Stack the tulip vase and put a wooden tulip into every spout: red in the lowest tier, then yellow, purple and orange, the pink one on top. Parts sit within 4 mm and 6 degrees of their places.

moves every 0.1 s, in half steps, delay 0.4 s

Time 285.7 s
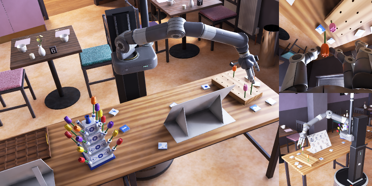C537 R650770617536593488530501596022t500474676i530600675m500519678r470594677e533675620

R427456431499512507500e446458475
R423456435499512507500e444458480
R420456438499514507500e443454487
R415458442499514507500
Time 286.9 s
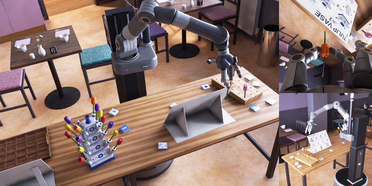C537 R599743574520595477555508583022t500474676i530600675m500519678r470594677e496644608

R401472466499516509500e448470522
R399474466499516509500e453472526
R397476467499516509500
R398478469499514509500
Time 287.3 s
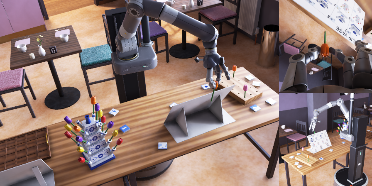C537 R577736565513596475563512577022t500474676i530600675m500519678r470594677e483634613

R398478469499514509500
R396480470498516510500
R396482470499516507500
R396484470499516507500
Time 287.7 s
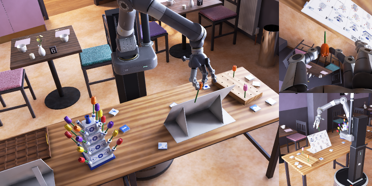C537 R555730558504596473571516569022t500474676i530600675m500519678r470594677e472628619

R396486470499516509500
R396486470499514509500
R396488470499514509500
R394488471499514507500
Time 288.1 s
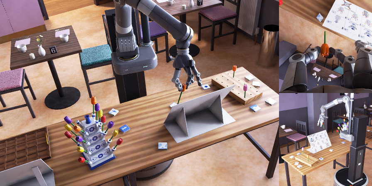C537 R532726551496596472577521560022t500474676i530600675m500519678r470594677e464622627

R394490471499514507500
R395492468499516507500
R397494467499514509500
R395496468499514509500
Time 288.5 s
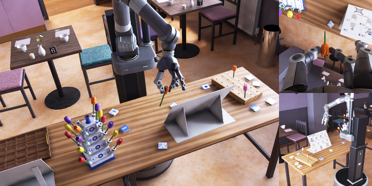C537 R509723545488595472582526551022t500474676i530600675m500519678r470594677e460619634

R395496466499514507500
R397496465499512507500
R397498465499512507500e476504484
R396500464499512507500
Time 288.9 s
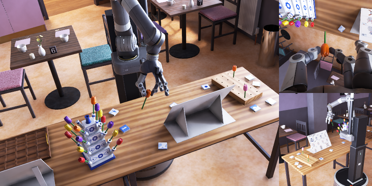C537 R485722538480594473586530542022t500474676i530600675m500519678r470594677e456618637

R398502463498512505500
R402506463498512505500
R410508466498510505500
R436514477500506504500
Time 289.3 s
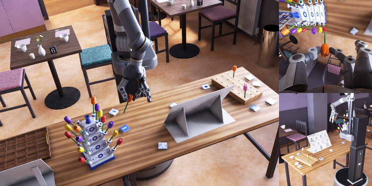C537 R462721530474593475588534534022t500474676i530600675m500519678r470594677e452619635

R461516490
R486510497i500499500m500486495
R496502500498500501500
R500500500
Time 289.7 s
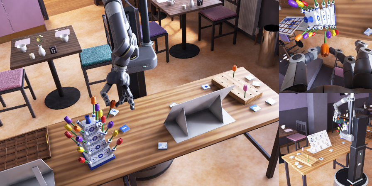C537 R441723523468592476589537526022t500474676i530600675m500519678r470594677e447621630

Rt500510496i500497501
hold
hold
R499514498500500506500
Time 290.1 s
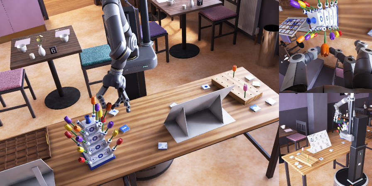C537 R438725522468592476589538526022t500474676i530598675m500519678r470594677e446622628

R495528498503498512500
R491534499502498510500
R486532502
R481532506
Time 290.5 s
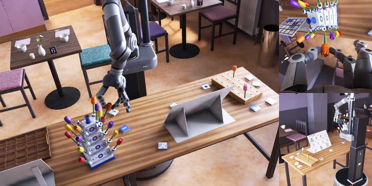C537 R438725522467591476589539526022t500474675i530596676m500520678r470594677e446622628

R479536507
R481536506
R483530505
R488516503
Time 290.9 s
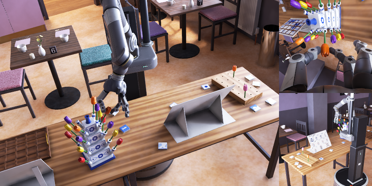C537 R435732522462590477586543527022t500474675i530596676m500520678r470594677e446624624

hold
hold
hold
Rt500505499m500493498
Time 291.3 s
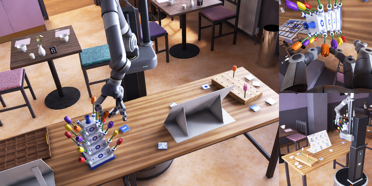C537 R431739523462590477586543527022t500474675i530596676m500520678r470594677e444625622

R498502501t500501500m500499500
Rt500498500m500501500
R500500500t500497500m500502500
R502498499t500496500m500503500
R504492500t500492500i500508496m500511500r500509496
R514474496t500491500i500517491m500512499r500517491
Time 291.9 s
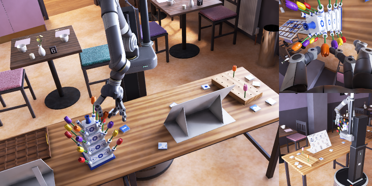C537 R431740523462590477586543527024t500474676i530596676m500521679r470594677e444625622

R526458494t500495500i500517490r500522486
R532458498i500516489m500504500r500518487
R536470509t500499500i500513490r500512491
R552488530502500499500i500511492r500509493
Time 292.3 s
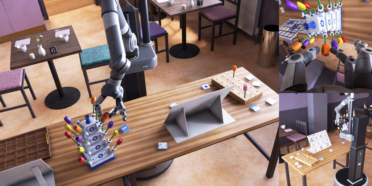C537 R432738523462590477586543527036t500468676i530599674m500527679r470599675e444625622

R571504550501500497500
R581514564500498496500i500503497r500503497
R578514563
R547508539i500503497
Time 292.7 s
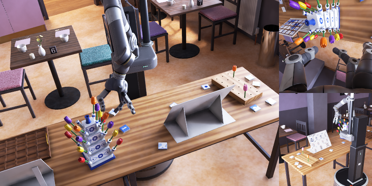C537 R438731523462590477586543527046t500464676i530618663m500534678r470619662e447623625

R515504511i500503497
hold
hold
R537506530501498497500
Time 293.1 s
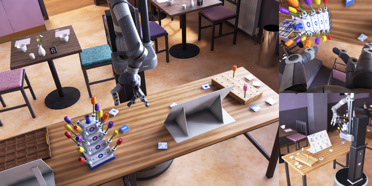C537 R456733537465590476587541528047t500464676i530621660m500534678r470624657e452620632

R573514560502498495500i500503497
R589518571500498496500
R585518568500498496500
R583520569501498493500i500503497
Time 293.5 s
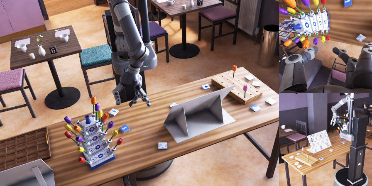C537 R457734538465591477587541528047t500464676i530621661m500534678r470624657e453620633

R583518569501498493500
R584518571502496495500i500503497
R583518569502496495500i500506495
R582520567501498493500e510500502
